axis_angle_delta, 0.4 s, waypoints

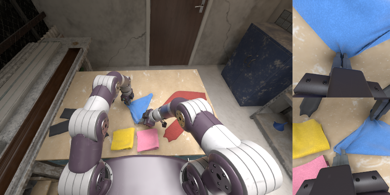R 391 34 863, 16 59 -79, 98 -19 5, 3. L 558 132 836, -1 1 -100, -95 32 1, 8. Base. Head 0 52. Camera 16 0 1596, 62 0 -79, 0 -100 0

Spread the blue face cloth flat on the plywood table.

right position: 0.5 -0.4 1.6; rotation: -0.89 -0.43 0.15 1.6; gripper: 0.0
left position: 0.0 0.2 1.2; rotation: -0.02 -0.94 0.33 2.2
base: 0.0 0.0 0.0
